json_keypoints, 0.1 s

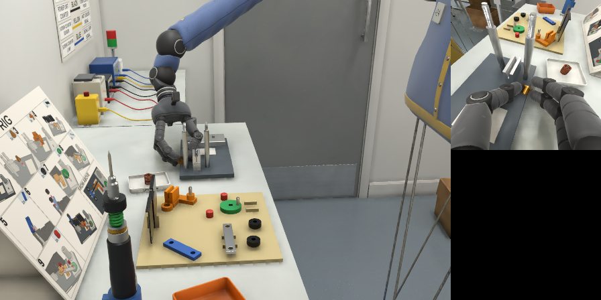R 741 -168 36, -24 72 -65, 94 34 2, 16, tips 0 -20 176, 15 19 178, -15 19 178. Camera 622 989 520, 0 -93 -38, -100 0 -1
{"arm": {"points": [769.7, -254.8, 113.9, 723.7, -174.2, 35.8, 757.5, -162.1, 36.6], "thumb": [0.0, -19.7, 176.3], "index": [15.2, 18.7, 177.8], "middle": [-15.2, 18.7, 178.1]}}

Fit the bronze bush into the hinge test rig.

{"arm": {"points": [769.7, -254.5, 113.7, 724.2, -173.6, 35.5, 757.0, -161.9, 36.3], "thumb": [0.0, -17.8, 176.3], "index": [15.2, 16.9, 177.9], "middle": [-15.2, 16.3, 178.1]}}
